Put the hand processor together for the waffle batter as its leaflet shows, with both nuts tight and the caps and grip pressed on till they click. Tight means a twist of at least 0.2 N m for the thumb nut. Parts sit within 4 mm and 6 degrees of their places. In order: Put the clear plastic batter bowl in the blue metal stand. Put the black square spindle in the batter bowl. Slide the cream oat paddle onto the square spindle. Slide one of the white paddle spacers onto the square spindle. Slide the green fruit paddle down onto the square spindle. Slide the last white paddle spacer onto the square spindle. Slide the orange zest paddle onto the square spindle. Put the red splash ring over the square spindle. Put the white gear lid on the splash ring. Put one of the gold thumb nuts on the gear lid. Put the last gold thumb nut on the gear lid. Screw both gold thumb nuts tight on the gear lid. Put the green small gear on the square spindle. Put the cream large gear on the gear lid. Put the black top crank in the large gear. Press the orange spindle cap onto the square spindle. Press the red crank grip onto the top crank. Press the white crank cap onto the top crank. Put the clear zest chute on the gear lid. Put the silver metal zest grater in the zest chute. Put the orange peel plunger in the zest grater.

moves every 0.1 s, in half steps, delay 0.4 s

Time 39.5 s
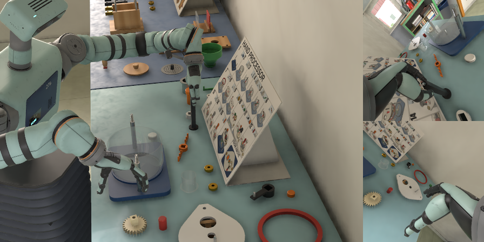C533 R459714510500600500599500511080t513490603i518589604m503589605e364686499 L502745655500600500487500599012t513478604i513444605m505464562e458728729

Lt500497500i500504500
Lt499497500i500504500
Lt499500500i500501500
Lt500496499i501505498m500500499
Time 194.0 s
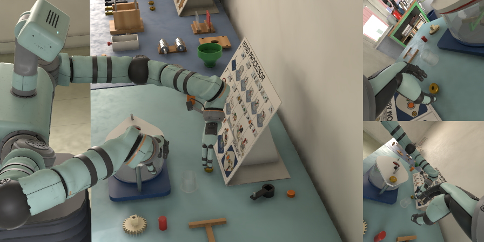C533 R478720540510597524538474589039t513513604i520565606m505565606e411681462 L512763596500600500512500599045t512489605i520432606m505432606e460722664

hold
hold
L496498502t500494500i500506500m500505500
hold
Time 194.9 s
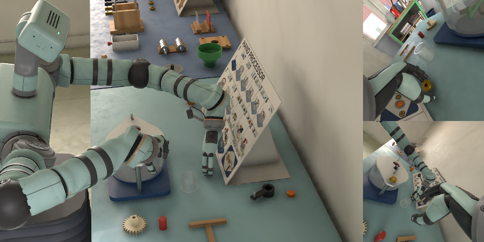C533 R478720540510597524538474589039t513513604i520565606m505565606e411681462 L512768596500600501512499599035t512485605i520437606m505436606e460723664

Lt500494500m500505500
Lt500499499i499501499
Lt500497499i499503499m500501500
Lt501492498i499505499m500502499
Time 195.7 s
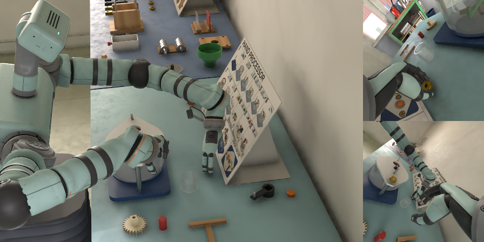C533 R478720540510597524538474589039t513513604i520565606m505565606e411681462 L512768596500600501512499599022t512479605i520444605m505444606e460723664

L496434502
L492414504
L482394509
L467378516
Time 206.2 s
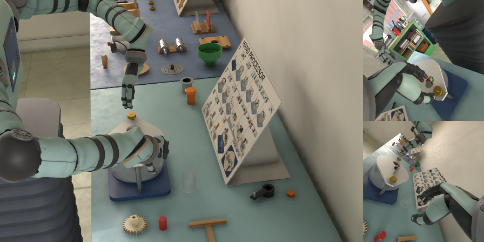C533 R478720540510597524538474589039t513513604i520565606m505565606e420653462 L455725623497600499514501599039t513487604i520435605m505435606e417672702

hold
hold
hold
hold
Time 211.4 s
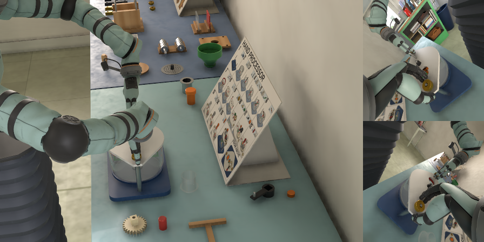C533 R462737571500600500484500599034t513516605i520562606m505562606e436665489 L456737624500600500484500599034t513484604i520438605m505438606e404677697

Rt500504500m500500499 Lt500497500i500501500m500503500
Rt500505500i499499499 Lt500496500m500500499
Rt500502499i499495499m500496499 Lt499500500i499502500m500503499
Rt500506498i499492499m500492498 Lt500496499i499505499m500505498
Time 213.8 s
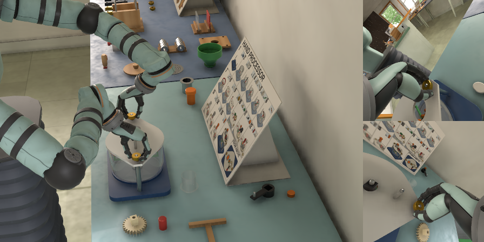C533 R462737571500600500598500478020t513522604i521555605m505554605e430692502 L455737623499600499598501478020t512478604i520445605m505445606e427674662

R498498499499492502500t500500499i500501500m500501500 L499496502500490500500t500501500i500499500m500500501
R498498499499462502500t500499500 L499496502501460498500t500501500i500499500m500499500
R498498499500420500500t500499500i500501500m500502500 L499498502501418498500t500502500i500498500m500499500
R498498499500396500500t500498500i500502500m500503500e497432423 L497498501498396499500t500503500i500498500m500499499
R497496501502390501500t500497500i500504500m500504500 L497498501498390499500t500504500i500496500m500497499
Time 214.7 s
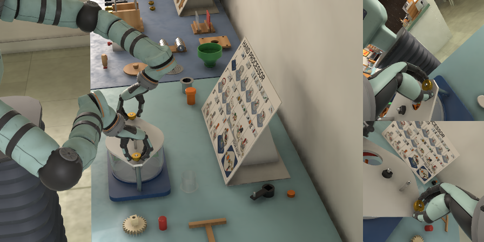C533 R462737571499600498592501539026t513519604i521558606m505557605e430679488 L455737623500600500592500538026t512480604i521441605m505442606e421676674

R506494499502420501500e525458524 L497498501497416501500
R506494499502412501500e510520524 L499496502497408501500m500501500
R500494500503398502500 L497496501498396499500
R496494502503394502500 L496496499498392499500
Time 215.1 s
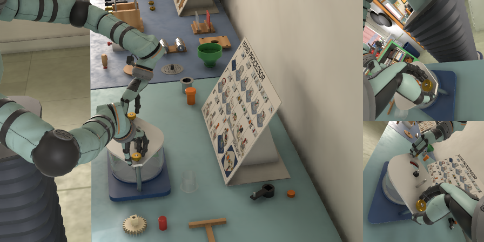C533 R461737571500600498538502593038t513514604i520565606m505564605e434662486 L455737624501600501539499592037t513485604i521436605m505435605e411678690

R496494502503396499500 L494496498497394498500e467514521
R498496503502394501500 L495494497497394498500
R499498502500392500500 L498494496498392496500
R499496502500392500500 L499494497498390496500
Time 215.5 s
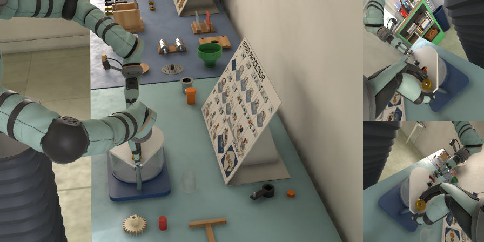C533 R462737570500600499468501595038t513514604i520565606m505564605e437668493 L456737624500600502468498595038t513486604i521436605m505435605e402675699

R499496502498392499500 L499492497498388496500
R500498500498392499500 L498494496501388496500
R498498499498394499500 L498494496501392496500
R498496499498428499500 L498492496501428496500
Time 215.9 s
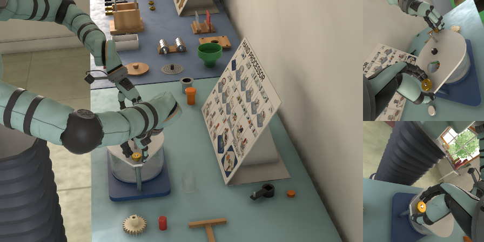C533 R462737571500600501414500551038t513514604i520565606m505564605e442670506 L455737624499600502415498552037t513486604i521436605m506435605e398683699

R498496499498472499500 L498494496501472496500
hold
hold
Rt500502500i500498500m500498500 Lt500499501i499502500m500502500
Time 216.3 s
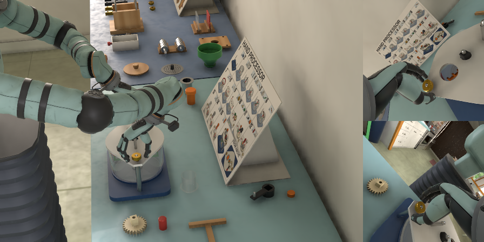C533 R462737571499600501406500466038t513514604i520565606m505564605e445670526 L455737624499600500406499467037t513486604i521436605m506435605e399702681

Rt500505500i500495500m500495500 Lt500496501i499505500m500505500
Rt500505500i500495500m500495500 Lt500495500m500505500
Rt500505500i500494500m500495500 Lt500495500i500505500m500505500
Rt500504500i500494500m500495500 Lt500495500i500505500m500506500
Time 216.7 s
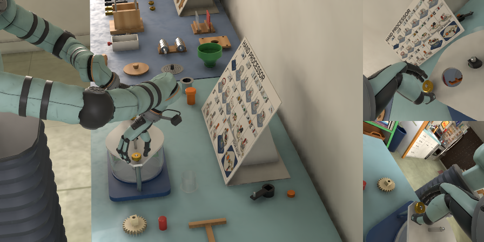C533 R462737571500600500408500461037t513514604i520565606m505564605e445670526 L455737624500600501408500461037t513486604i520436605m505436605e398703680

Rt500504500i500494500m500495500 Lt500495500i500505500m500506500
Rt500504500i500494500m500495500 Lt500501500i500505500m500506500
Rt500499500i500494500m500500499 Lt500498499i500501500m500501499
Rt500504499i500498499m500498499 Lt501492498i500502499m500503498
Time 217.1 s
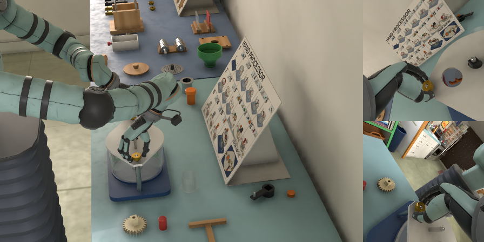C533 R462737571500600500408500461025t513520605i520557606m505558605e445670526 L455737624500600501408501461025t513481605i520442605m505442606e398703680

Rt500510498i499496498m500495498 Lt501486497i499504499m500505498
R498498499500502500500t501513497i499495498m500493498 L498498499500502500500t501484496i499506498m500506497
R499498502499538497500t500510498m500495499e502496487 L498498499499536502500
R499498504499582497500 L497498498499580502500i499506498m499507497
R499496504498604499500m499494498 L496498499499604502500m499507498
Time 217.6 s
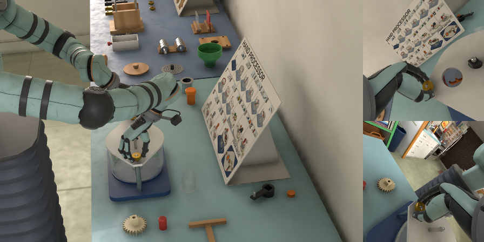C533 R462737571500600500408500461021t513521605i520554606m505556605e445670526 L455737624500600501408501461022t513479604i520445605m506445605e398703680

R499496502500608500500t500510497i499493498m499493497 L496498499499610502500
R499498502503608499500t500511497m499492497 L496498499497610501500
R502498501503610499500t500512496i498492497m500492497e476500411 L496498499496610502500
R502496501502610501500 L496498499498608503500
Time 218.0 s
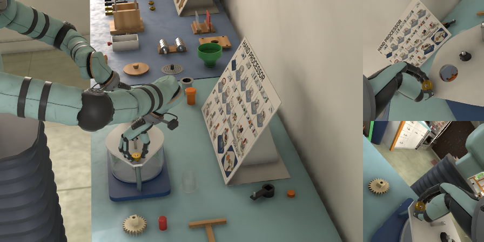C533 R462737571501600499400501501020t513523605i521554606m506557606e444670518 L455737624500600501400500500020t513477604i520445605m505445605e398692693

R500498500501606498500 L499498502499604502500
R503498499501604498500 L501498503497604501500
R504498498501606498500 L499498502497604501500
R501498498501600498500 L498498499499598502500t501488497i499508498m501509497
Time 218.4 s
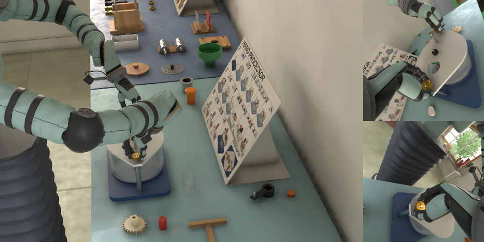C533 R462737571500600498433502574019t515523604i521555605m505556605e439669499 L455737623499600501433498574020t512477604i519444605m504444605e401676700

R498498499503586499500t497511497i498491498e485498476 L498498499499588502500
R497498501503582499500e467558473 L498498499499584502500
R498498499501592498500 L498498499502592501500
R502498497499604497500 L497498498503602499500
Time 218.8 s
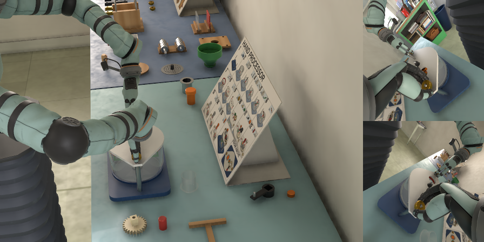C533 R462737571500600497497503600020t515523604i521555605m505556605e436665489 L455737624500600501496499600020t512477604i520444605m504444605e407674696

R502498497499610497500 L497498501501606498500
R501498498499612497500 L497498501502608501500
R501498498499610497500t500513497m500494498 L498498499503608499500i500505498m499507497
R499498497499604497500 L498498499503604499500
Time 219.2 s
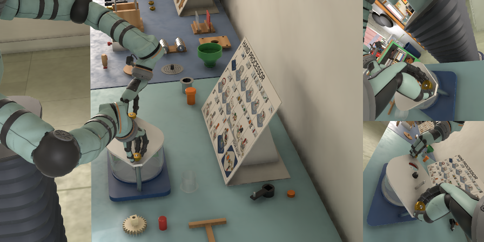C533 R462737572498600499568502573020t513522604i520554605m505556605e430676486 L455737624500600500569500573020t513478604i520445605m506445605e419675679

R498496499498568496500 L498498499503566499500
R498496499497524498500 L498496499503524499500
hold
Rt502515496i499494498
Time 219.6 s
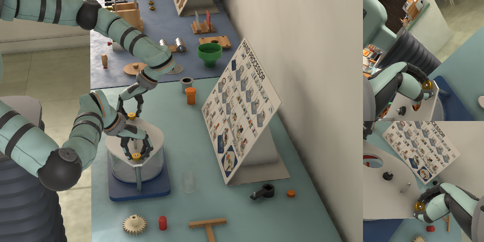C533 R462737572498600502600502498020t513521604i520553605m506555605e429691499 L455737624500600499600500499020t513478605i520446605m505446605e426673664

Rt501512497i499495498m500496498 Lt500489497i499505499m500505498
R498496499500496500500t500504499i499498499m500498499 L497498501500496500500t500496499i500502499m500502499
R498498499500488500500t500499500i500501500m500501500 L497498501500488500500t500501500i500499500m500499500
R498498499500452500500t500499500i500501500m500501500 L498498499501452498500t500501500m500499500
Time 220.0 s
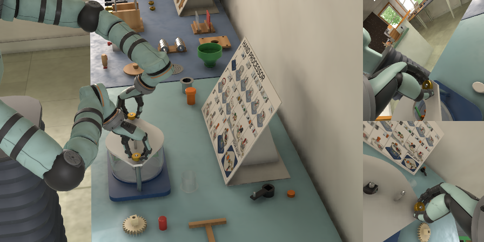C533 R462737572499600501598501478020t512521604i520553605m506555605e429694502 L455737624500600500598500479020t514478604i520445605m505446605e427672662

R497498498500414500500t500499500i500502500m500502500 L498498499501414498500t500502500i500498500m500498500
R497496498500394500500t499498500i500502500m500503500e502430426 L497498501500396500500t500502500i500497500m500498500
R497496501500388500500t499495500i500506500m500505500 L497496501498392499500t500505500i500495500m500494500
R497496501502388501500t500494500i499510500m500507500 L497496501498392499500t500506500i500493501m500493500e458508580
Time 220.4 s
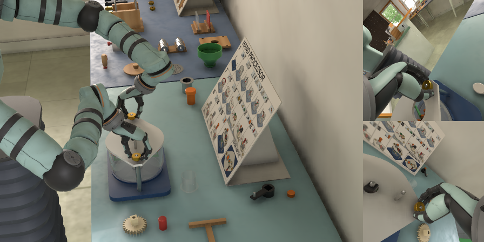C533 R462737572499600501599501486023t513520605i520554605m506556605e429691498 L455737623500600500599500488023t513480605i521444605m505444605e426673665

R497494501502390501500t500496500 L496496502497392501500t500504500
R497494501503398502500t500499500i500504500e531412504 L498498503497400501500
R500494500504408501500 L499498502498410499500
R506492499503410499500i500499500e520480523 L497498501498408499500
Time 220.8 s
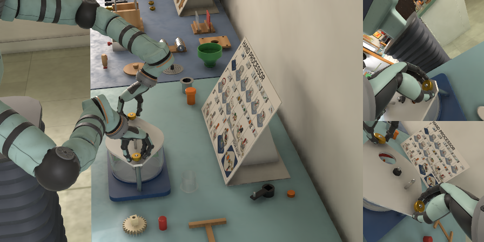C533 R462738571498600498580502561030t512516605i521559605m506560605e430676485 L455737623500600502579499562030t513483605i521440605m505440605e419675680

R504494501502402501500 L497498501499400497500
R498494503503394502500 L496498499499396497500
R496494502504396501500 L494496498498400499500e464506529
R498494503503398499500 L493496496498402499500e461546512
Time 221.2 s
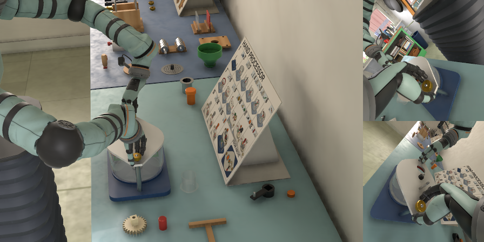C533 R462737571499600497517503598038t512514605i520565605m506564605e435664488 L455737624499600502516499599037t513486605i521436606m505436605e408674694

R498494503500394500500 L497496498499396497500
R499496502500392500500 L498496499499392497500
R499496502500392500500 L499496497501392496500
R499496502500390500500 L501496498501390496500
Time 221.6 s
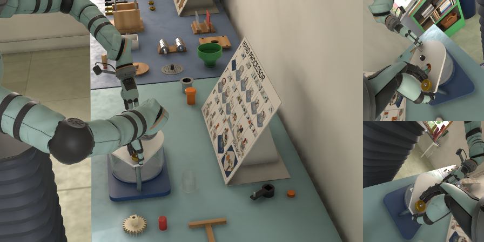C533 R462737571500600499443501582038t512514605i520565605m506564605e440670500 L455737624498600501442498582037t513486605i521436606m505436605e400676700

R498498499498390499500 L499494497502390497500
R498496499498404499500e507488565 L498494496504404498500
R497496501500446500500 L498496496505446496500
hold
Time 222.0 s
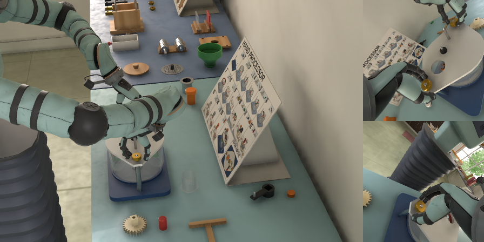C533 R462737572500600500401500515038t512514605i520565605m506564605e444671519 L455737624498600499401498514037t513486605i521436606m505436605e398692692

L497496498501498498500
hold
Rt500504500i500496500m500497500 Lt500495500i499505500m501504500
Rt500505500i500495500m500496500 Lt500494500i499506500m501505500
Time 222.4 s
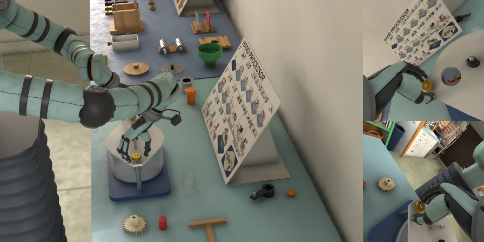C533 R462737572500600500408500461038t512514605i520565605m506564605e445669527 L455737624500600499408499460037t513486605i521436606m505436605e399702681

Rt500505500i500495500m500496500 Li500506500m500505500
Rt500505500i500495500m500496500 Lt499495500i500506500m500505500
Rt500505500i500495500m500496500 Lt499496500i500506500m500505500
Rt500505500i500495500m500496500 Lt500496500i500501500m500505500
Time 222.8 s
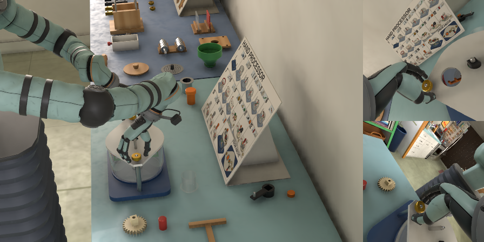C533 R462737572501600500408500461034t512516605i520563605m506563605e445669527 L455737624500600499409500460033t513484605i520438606m505438605e399702681

Rt500505500i500499500m500498500 Lt500499499i500503499m500501499
Rt500501500i500498500m500499500 Lt501494498i499505498m500503498
Rt501506498i499496499m500497499 Lt501490497i499507498m500505498
Rt501511496i499493498m499495498 Lt501491498
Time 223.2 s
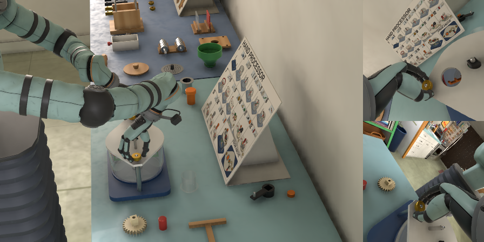C533 R462737572501600500408500461023t512521605i520557606m506558605e445669527 L455737624500600499409500460023t513479605i520444606m506443606e399702681

R498496499500512500500t501513496i499492498m499493498 L497496501500514500500
R497496501500554500500i499492498 L497498501502556501500
R497496501500592500500t502513497 L496498499502592501500t500491498
R497496501500606500500i499492498m500494498 L496496499500608500500t500489497i499507498m499505498
R497496501500610500500 L494498501499610502500t500488497i499508498m499506498
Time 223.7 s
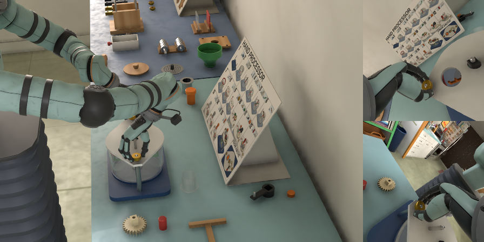C533 R462737572500600500407500462020t512523604i520556606m505557605e445669526 L455737623500600499408500461021t513477604i520444605m506443605e399701682

R498496499501610498500e482502413 L494498501499610502500
R498496499501606498500 L496498502496610502500
R498496499503602499500 L498496503496606502500t502489497m501508497
R500496500503600499500 L501496503497600501500
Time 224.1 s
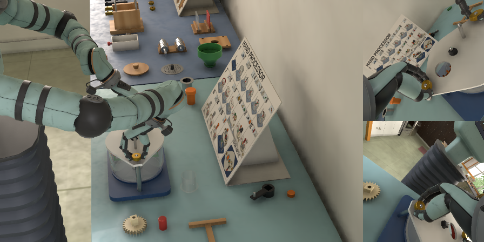C533 R462737572500600499404501529020t513523604i520556606m505556605e443671511 L455737623500600502404499529020t513477604i520444605m505443605e398685697

R500498500501602498500e481468446 L501496503497600501500
R500498500499602497500 L499496502497602501500
R498498499500594500500e492468476 L498496499497596501500
R496498502502582501500t499513496e477526473 L498496499499586502500
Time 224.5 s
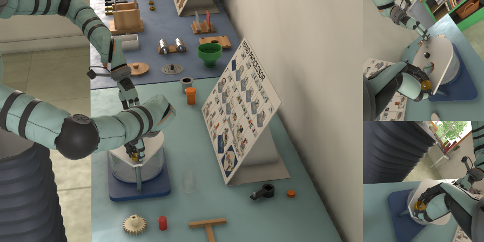C533 R462737571500600498456501590020t513523605i521556606m505556605e437669493 L455737624500600501455499589020t512476604i521445605m505443605e404671700

R496498502503582499500e465574476 L498496499502584501500
R498498499501596498500 L498496499503596499500
R500498500499606497500 L497496498501606498500t500488497m499506498
R500498500499610497500 L498496499500608500500
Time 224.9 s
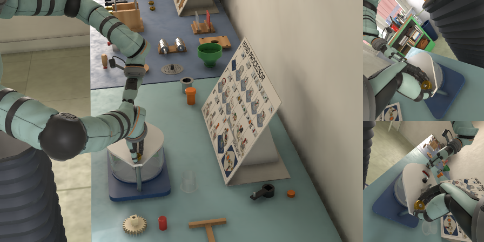C533 R462737571499600498527502596020t513523605i521556606m505556605e434665486 L455737624500600500527500596020t513477604i520446605m506443605e412674690

R500498500499612497500 L498496499502608501500
R500498500497610498500 L497496498503610499500
R500496500497594498500t503514496m500496499 L497496498503596499500
R499496502497554498500 L497496498503554499500t498486497i499504499m501504499
